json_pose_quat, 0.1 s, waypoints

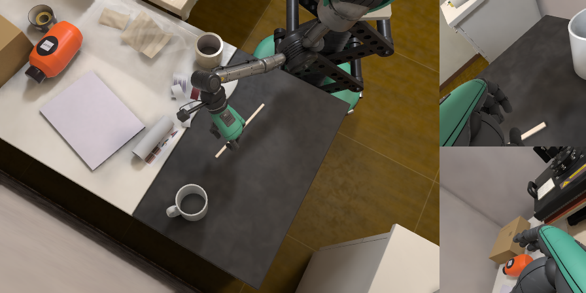R 521 -27 340, 50 86 -6, 86 -51 -9, 96, tips 15 -12 123, 21 106 124, 4 106 125, -13 107 122, -28 104 102. L 347 502 83, 9 8 -99, 77 -63 2, 13, tips 17 -27 106, 17 -67 108, 7 -43 74, -10 -41 65, -22 -40 59. Camera 353 864 1143, 0 -31 -95, -100 -6 1
{"right": {"position": [0.521, -0.027, 0.340], "rotation": [0.368, -0.646, -0.334, -0.580], "gripper": 0.096, "thumb": [0.015, -0.012, 0.123], "index": [0.021, 0.106, 0.124], "middle": [0.004, 0.106, 0.125], "ring": [-0.013, 0.107, 0.122], "little": [-0.028, 0.104, 0.102]}, "left": {"position": [0.347, 0.502, 0.083], "rotation": [0.018, -0.902, -0.427, -0.057], "gripper": 0.013, "thumb": [0.017, -0.027, 0.106], "index": [0.017, -0.067, 0.108], "middle": [0.007, -0.043, 0.074], "ring": [-0.010, -0.041, 0.065], "little": [-0.022, -0.040, 0.059]}}

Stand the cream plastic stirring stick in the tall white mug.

{"left": {"position": [0.342, 0.495, 0.054], "rotation": [0.011, -0.899, -0.437, -0.022], "gripper": 0.012, "thumb": [0.017, -0.028, 0.106], "index": [0.017, -0.066, 0.108], "ring": [-0.010, -0.041, 0.066]}}
